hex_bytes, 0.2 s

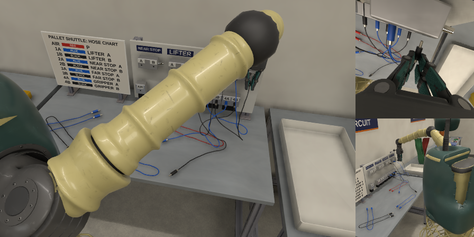R 335 606 952, 0 100 1, 98 0 -18, 12. Base. Camera 1665, 2 65 76, 100 -3 0

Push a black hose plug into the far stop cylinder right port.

8697FA7F77F880F7FFFFF800800800
